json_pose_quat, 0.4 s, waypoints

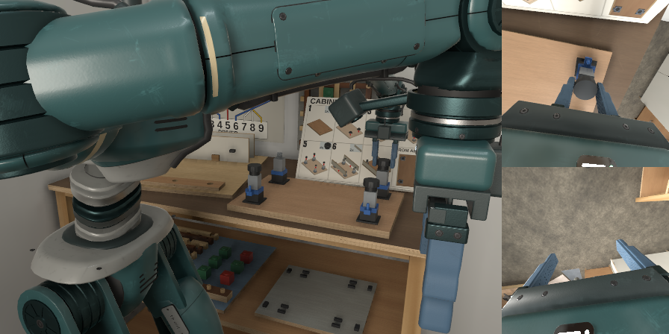R 502 -265 273, 0 0 -100, 0 100 0, 110. L 404 626 120, 0 0 -100, 99 -12 0, 39. Base. Camera 474 -620 462, -34 89 -29, 93 36 0
{"right": {"position": [0.502, -0.265, 0.273], "rotation": [0.000, 0.000, -1.000, 0.000], "gripper": 0.110}, "left": {"position": [0.404, 0.626, 0.120], "rotation": [0.000, -0.748, -0.664, 0.001], "gripper": 0.039}, "base": [0.000, 0.000, 0.000]}

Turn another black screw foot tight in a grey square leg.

{"left": {"position": [0.403, 0.625, 0.120], "rotation": [-0.003, -0.963, -0.268, 0.002], "gripper": 0.030}, "base": [0.001, 0.000, 0.000]}
